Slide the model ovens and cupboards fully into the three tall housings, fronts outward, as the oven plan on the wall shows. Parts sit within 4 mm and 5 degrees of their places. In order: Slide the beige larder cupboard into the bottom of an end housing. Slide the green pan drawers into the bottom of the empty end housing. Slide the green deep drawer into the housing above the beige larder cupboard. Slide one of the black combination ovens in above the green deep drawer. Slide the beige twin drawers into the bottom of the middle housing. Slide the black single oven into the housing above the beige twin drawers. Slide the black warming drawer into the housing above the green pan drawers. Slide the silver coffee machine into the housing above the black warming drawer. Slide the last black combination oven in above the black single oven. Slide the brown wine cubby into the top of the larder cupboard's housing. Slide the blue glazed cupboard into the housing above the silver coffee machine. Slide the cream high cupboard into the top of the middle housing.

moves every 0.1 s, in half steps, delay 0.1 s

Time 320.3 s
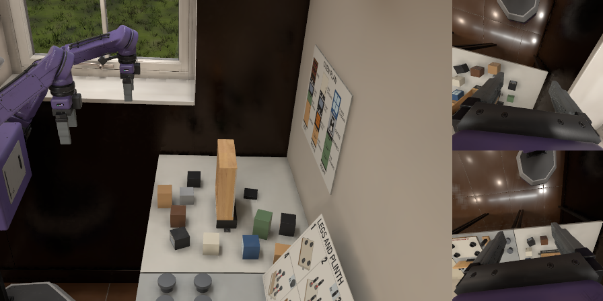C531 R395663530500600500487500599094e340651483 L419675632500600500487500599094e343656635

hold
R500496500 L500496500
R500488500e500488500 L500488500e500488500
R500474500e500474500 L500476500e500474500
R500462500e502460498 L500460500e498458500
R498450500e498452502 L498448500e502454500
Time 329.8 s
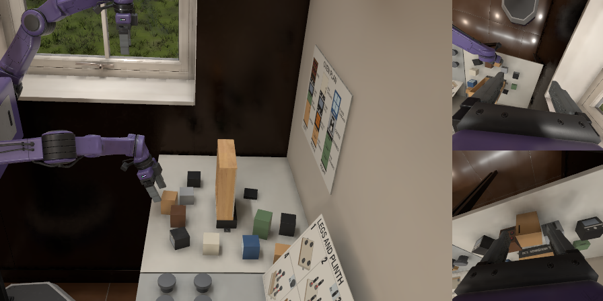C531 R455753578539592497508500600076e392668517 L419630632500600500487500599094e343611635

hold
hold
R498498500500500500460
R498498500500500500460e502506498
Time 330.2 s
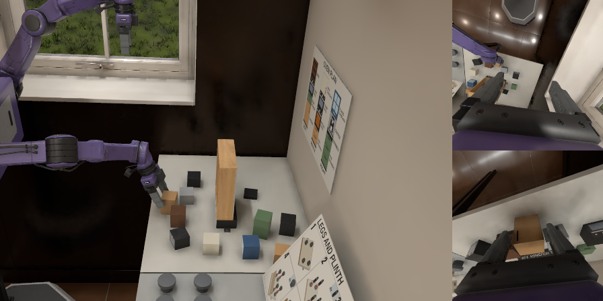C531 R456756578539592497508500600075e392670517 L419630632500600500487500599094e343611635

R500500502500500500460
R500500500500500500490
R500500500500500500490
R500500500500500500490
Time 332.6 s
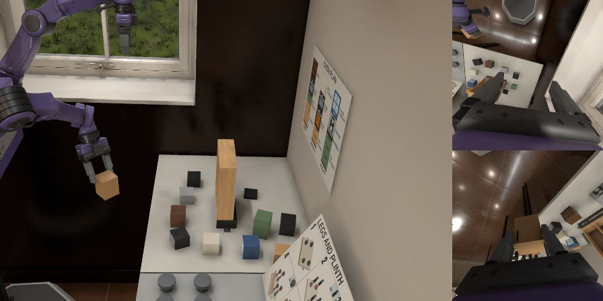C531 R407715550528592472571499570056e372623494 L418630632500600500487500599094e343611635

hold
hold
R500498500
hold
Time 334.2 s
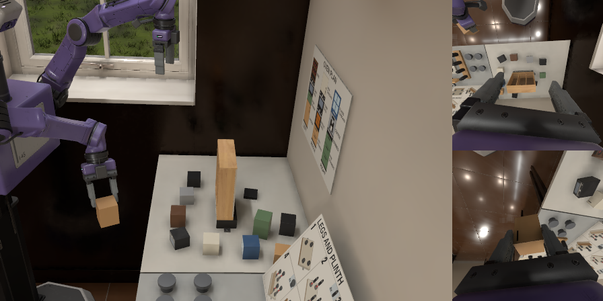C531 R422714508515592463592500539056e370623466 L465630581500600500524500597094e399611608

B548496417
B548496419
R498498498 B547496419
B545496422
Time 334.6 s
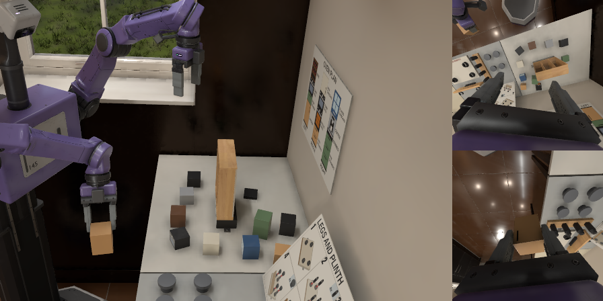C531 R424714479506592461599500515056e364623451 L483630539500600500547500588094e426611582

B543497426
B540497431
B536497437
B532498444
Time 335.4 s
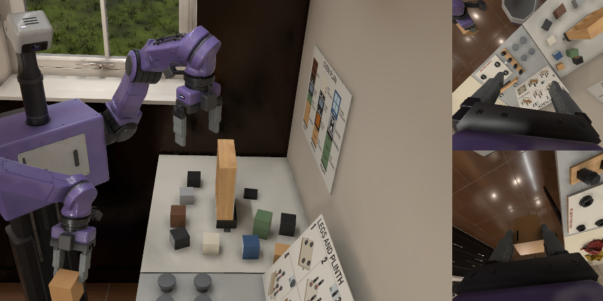C531 R415714438492592462598500480056e350623434 L491630474500600500574500567094e451611538

R501496504 L500498508 B505499490
R501496506 B501499498
B500499505
B500499512
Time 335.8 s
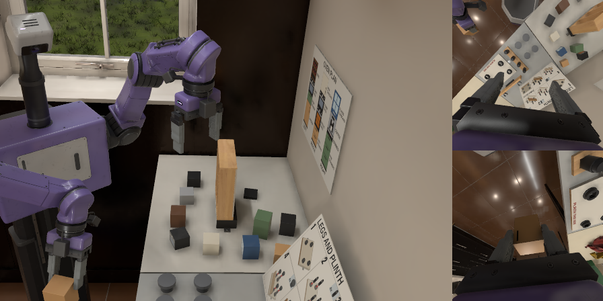C531 R415714436491592462598500479056e350623433 L491630471500600500576500566094e452611536

B500499519
B500499526
R502500500 L504500501 B500499533
B500499540
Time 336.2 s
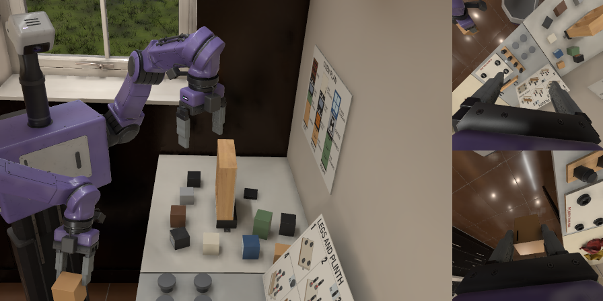C531 R421714439494592461599500485056e358623432 L495630478500600500571500570094e452611543

R501498504500498500500 B500499547
L499500504 B500499552
B500499557
L500500502 B501499562
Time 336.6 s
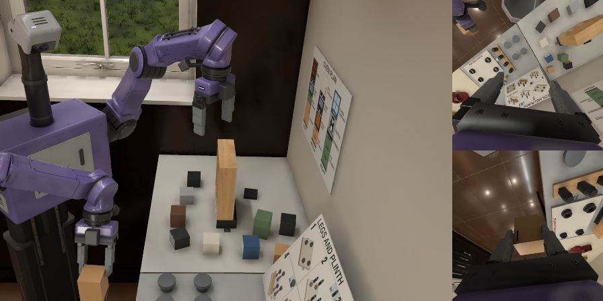C531 R434714448500592461600500499056e373623432 L502630498500600500561500579094e450611555

B501499567
R502500502 B500499572
B500499576
B501499579
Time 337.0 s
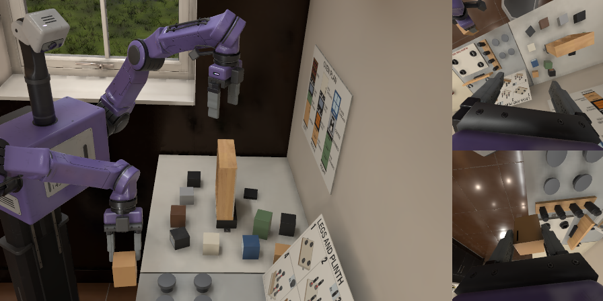C531 R451714463507592462598500519056e395624436 L508630525500600500544500590094e445611572

B501499581
L498500500 B501499584
B501499586
B501499588
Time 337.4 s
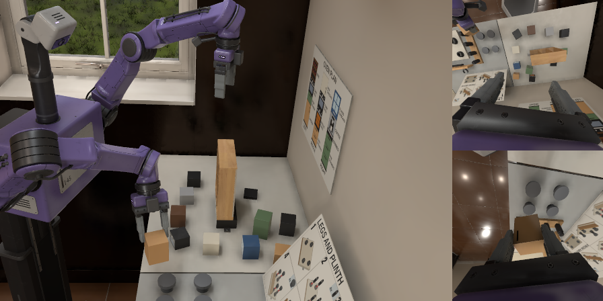C531 R466714485516592464591500542056e419624445 L506630559500600500522500598094e434611590

B501499589
B501499589
B501499589
B501499588
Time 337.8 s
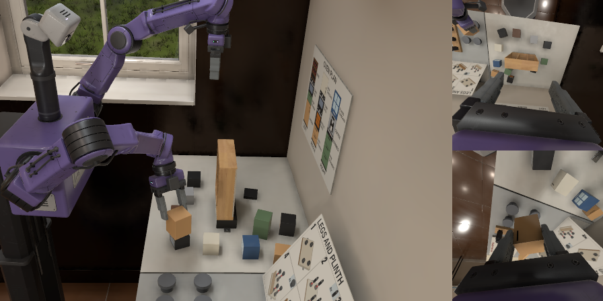C531 R476714513525592470577500564056e441624462 L496630594500600500496500600094e418611606

B501498586
B501498584
B501498582
B501498580
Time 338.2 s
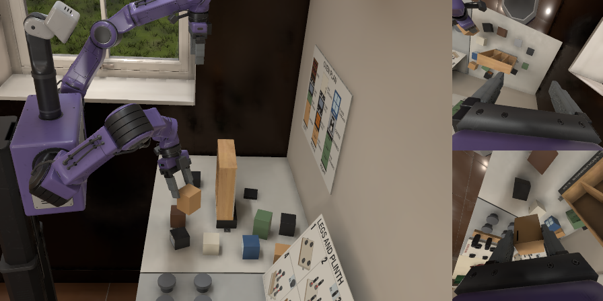C531 R479714540532592477559500581056e457624482 L478630624500600500471500596094e400611616

B501498577
B501498573
B501498568
R500498498 B501498564
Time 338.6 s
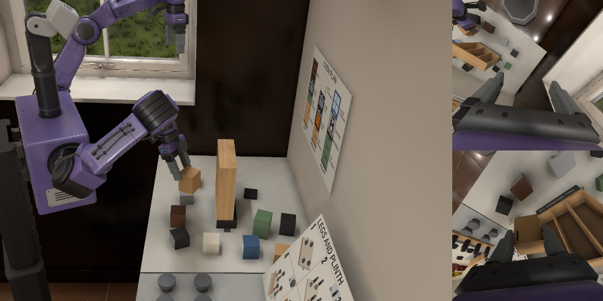C531 R476714565536592484540500592056e466624503 L456630647500600500451500587094e382611621

B501498559
B501498554
L502498498 B501498548
B500498542
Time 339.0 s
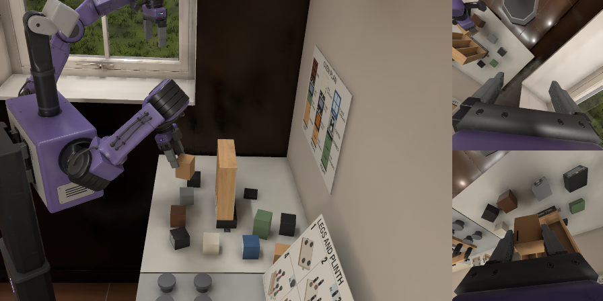C531 R470714583538592490524500597056e471623519 L437630660500600500437500578094e369611623

B500498536
B500498529
R499498496 L500500498 B501498522
B500498516
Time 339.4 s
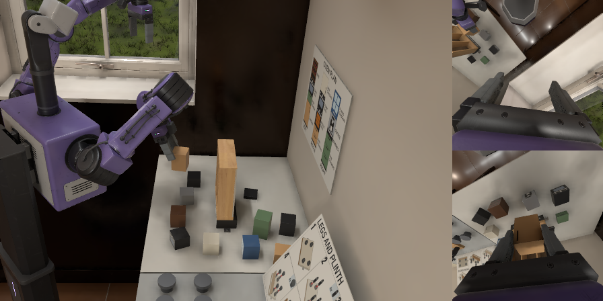C531 R464714592539592494514500599056e472623528 L424630666500600500430500571094e362611623

R504500497 L504500499 B500498510
R502500500500502500500
hold
hold
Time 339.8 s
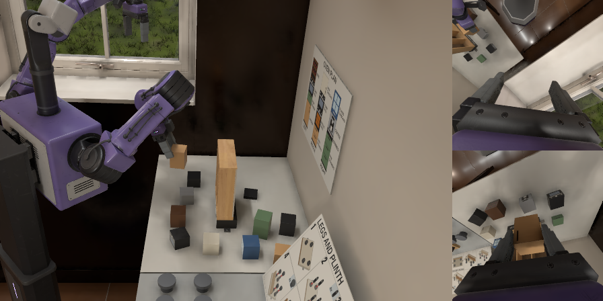C531 R463714595539592495512500599056e472623530 L421630668500600500428500569094e360611623

hold
hold
R525522501 B500500500
R551548500
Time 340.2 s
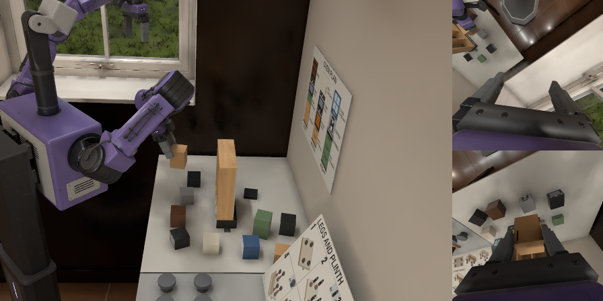C531 R464715595539592495512500599056e473624530 L421630668500600500428500569094e361611623

R569580501500498500500e542550506
R571598500e545562512
R571608500500496500500e543568514
R569602499502496500500e539566511
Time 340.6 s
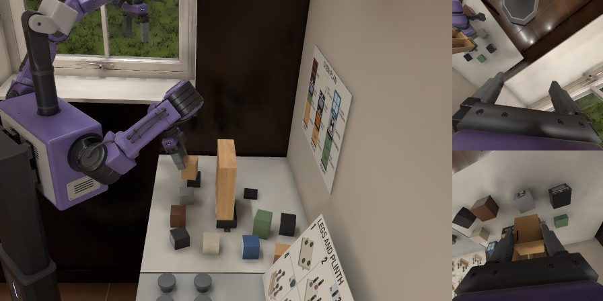C531 R477732595539592495511501599056e480634532 L422630668500600500428500569094e360611623

R569574501
R567544501
R549518501
hold
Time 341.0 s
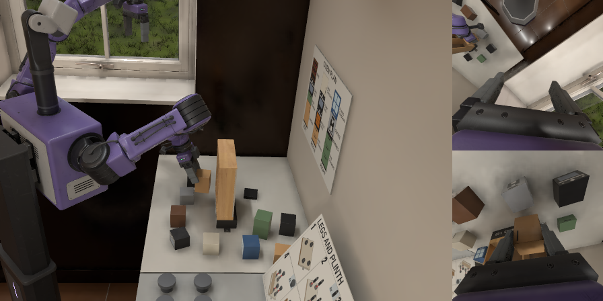C531 R489742595539592496510500600056e485642532 L422630668500600500428500569094e360611622

hold
hold
hold
hold
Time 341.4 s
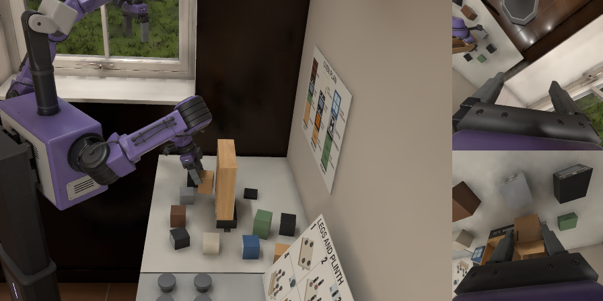C531 R490742595539592496510500600056e485642531 L421630668500600500428500569094e360611622

hold
R510498500
R516496501498500502500
R520496500498498502500
R519496502500494502500
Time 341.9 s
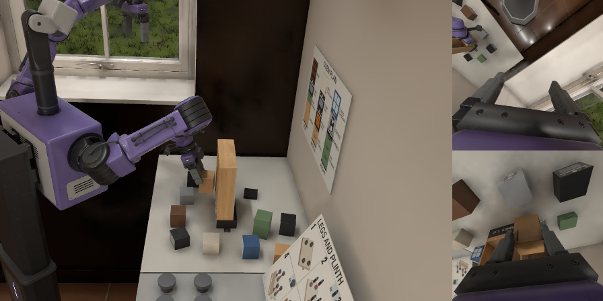C531 R492742595538592496510500600056e486642531 L422630668500600500428500569094e360611622

R516498501500490500500
R518500497500488500500
R524500495500484498500e514514475
R531502494500482500500e516516466
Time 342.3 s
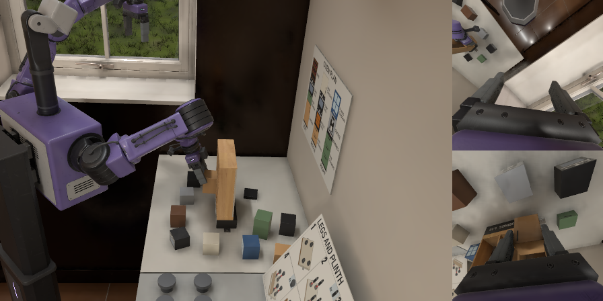C531 R495742595538593498504500600056e487643527 L422630667500600500428500569094e360611622

R534502496500486500500
R530502496
R518502499
hold
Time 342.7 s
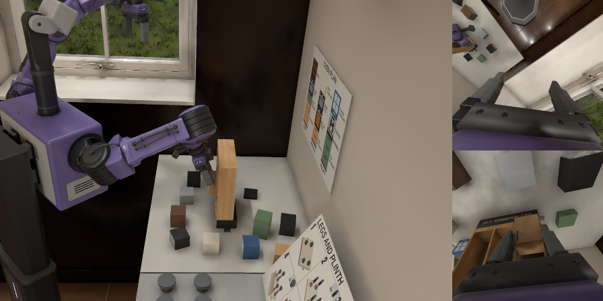C531 R501742594538593501496500600056e489645524 L422630668500600500428500569094e361611623

hold
hold
hold
R500500500500500500515
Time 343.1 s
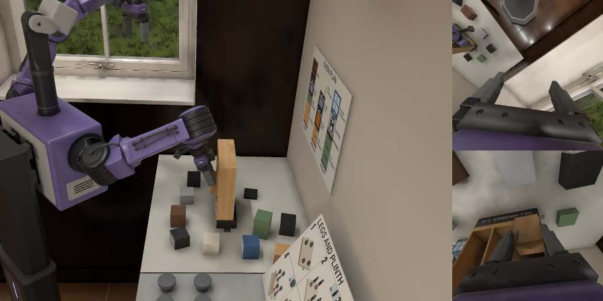C531 R501742594538593501496500600056e489646524 L421630668500600500428500569094e361611623

hold
hold
hold
R496502499
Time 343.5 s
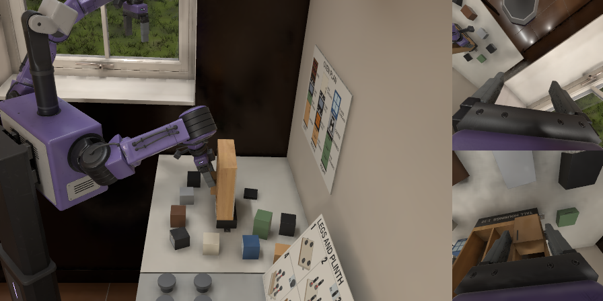C531 R501742594538593501496500600071e489646524 L422630668500600500428500569094e361611623

R477516498
R459532498500498498500
R461540497
R475536499e501516518
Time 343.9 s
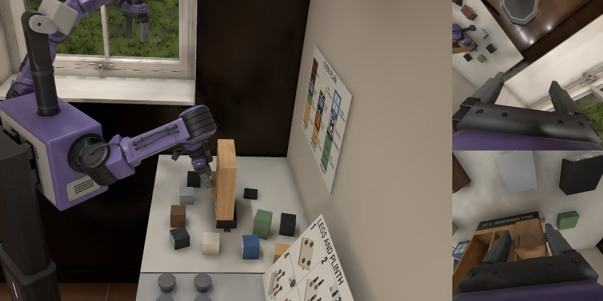C531 R497746594538592501496501600071e488646527 L422630667500600500428500569094e361611623

R492522500
hold
R500502500
R500500500502500500460
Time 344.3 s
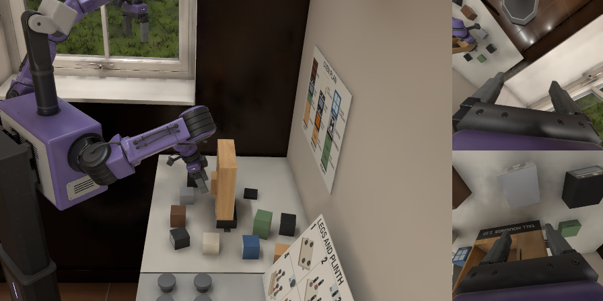C531 R495750594539592501495501600071e489648528 L422630668500600500428500569094e360611623

R498500500500500500460
R498500500500500500463
hold
R502500500
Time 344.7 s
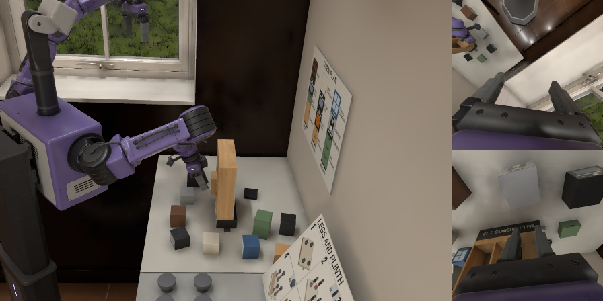C531 R495750594539592502495500600030e489648528 L421630668500600500428500569094e360611623

R512500500
R524498499
R533500500
R533500502
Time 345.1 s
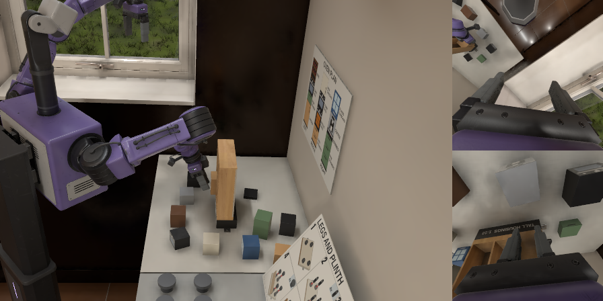C531 R497750594539592502495500600030e489648527 L422630668500600500428500569094e360611623

R529500501
R523498502
hold
hold
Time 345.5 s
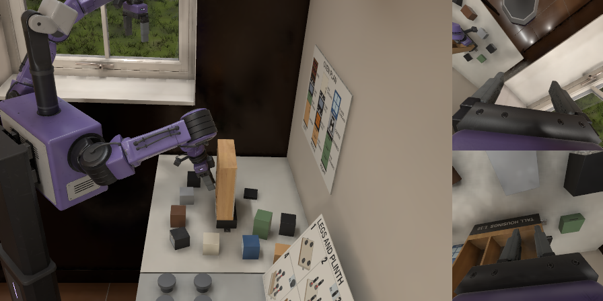C531 R502750594538592502495500600030e490649526 L422630668500600500428500569094e360611623

hold
hold
hold
R480478494
R461450487500502500500e494468479
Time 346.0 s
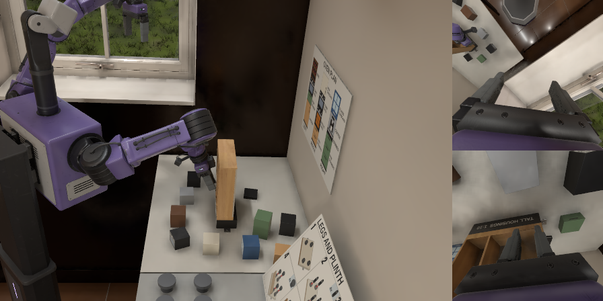C531 R502750594538592502495500600030e489648526 L421630668500600500428500569094e360611623

R451414481501502504500e490452459
R461392475502504508540e489448441
R476376472500504510540e486446429
R490372471500506510532e484454426
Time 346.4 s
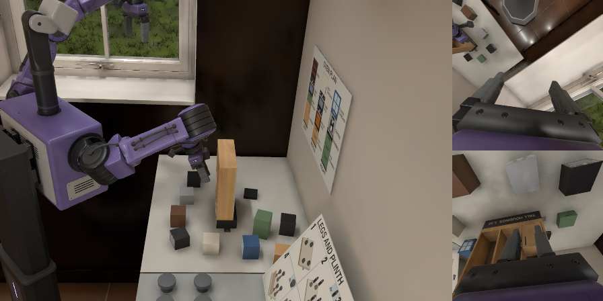C531 R495734591536593502497499600059e488639516 L421630668500600500428500569094e360611623

R501372471500506512500e482462428
R507374472500506512500e480468430
R517374472499506515500e482474436
R525374473499506515500e482478447
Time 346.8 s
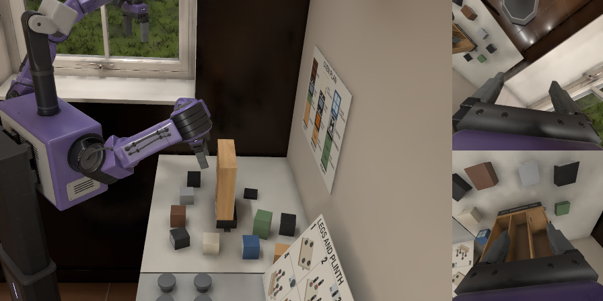C531 R495711585529596502500498600076e484633503 L422630668500600500428500569094e361611623

R537378472501508516500e485484454
R551388470501508518500e489490465
R573408468500510520500e495500476
R591432466500512522500e504508491
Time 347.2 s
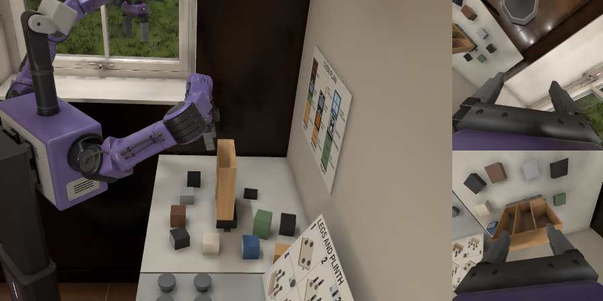C531 R502689580519598501505498600076e482631496 L421630667500600500428500569094e360611623

R605474463501512524500e515520501
R609512461503512524500e521532504
R602550458502510522500e525542503
R589574456501510518500e527548501
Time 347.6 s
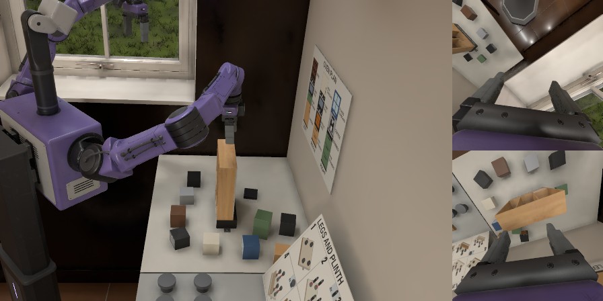C531 R521685573504600501513498599076e485636496 L421630668500600500428500569094e360611623

R573592455501508516500e526550497
R562602453501508514500e523552492
R554608453502506512500e520552490
R548610452502506510500e519552490
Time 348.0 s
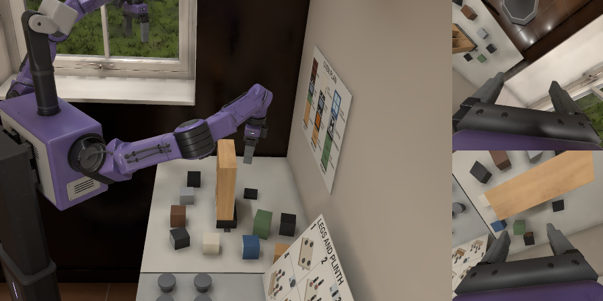C531 R534702565493600502518499598076e490646496 L422630667500600500428500569094e360611622

R543612451502506508500e515548491
R540612454500506508500e514550499
R538614452500504508500
R536612454502504508500
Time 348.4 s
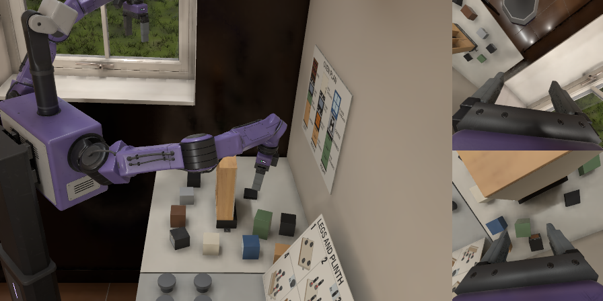C531 R542723556486599503521500598076e493655495 L422630667500600500428500569094e361611623

R533598459
R528578466500502502500
R517546480
hold
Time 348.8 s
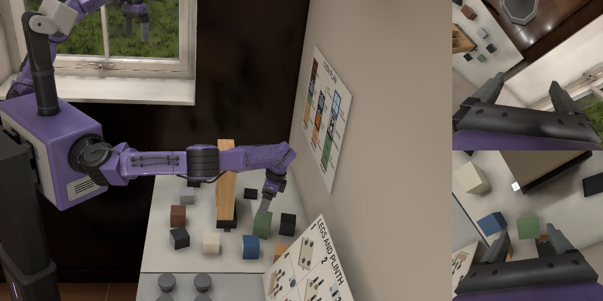C531 R548740549483598504523500597076e495661498 L422630667500600500428500569094e361611623

hold
hold
hold
R498508502500506500500
